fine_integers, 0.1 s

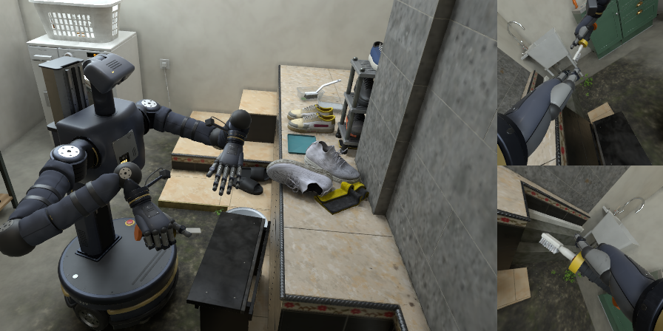R 517 -375 832, 17 -12 -98, 89 -41 21, 0, tips 65 96 78, 21 42 88, 5 38 83, -11 38 76, -29 41 67. L 541 -52 857, -10 -17 -98, -27 95 -13, 30, tips 55 -104 74, 27 -143 97, 4 -154 102, -18 -145 98, -40 -123 85. Base. Camera 949 -993 1564, -27 81 -53, 93 35 6
51654,-37533,83176,24863,15810,1239,0,6526,9599,7828,2095,4162,8807,467,3775,8264,-1135,3778,7602,-2855,4102,6742,54056,-5224,85716,3934,-29882,2308,2957,5510,-10376,7426,2695,-14298,9728,443,-15367,10180,-1767,-14456,9762,-4026,-12278,8490,0,0,0

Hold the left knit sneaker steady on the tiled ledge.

51647,-37505,83220,24864,15812,1230,0,6415,9540,8005,2105,4064,8216,474,3788,7578,-1134,3713,7221,-2855,4052,6571,54023,-5200,85743,3933,-29882,2313,2980,5483,-10388,7441,2695,-14248,9784,443,-15372,10174,-1759,-14471,9745,-4013,-12295,8495,0,0,233
